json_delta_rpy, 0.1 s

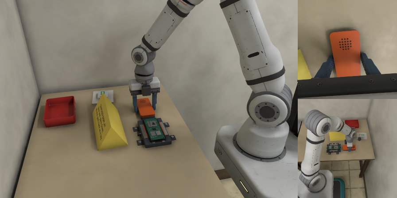R 383 -287 15, 0 0 -100, -100 1 0, 63. Base. Camera 557 569 558, -19 -85 -50, -98 22 -1

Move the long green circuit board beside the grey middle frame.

{"arm": {"position": {"x": 0.0, "y": -0.1, "z": 5.8}}}
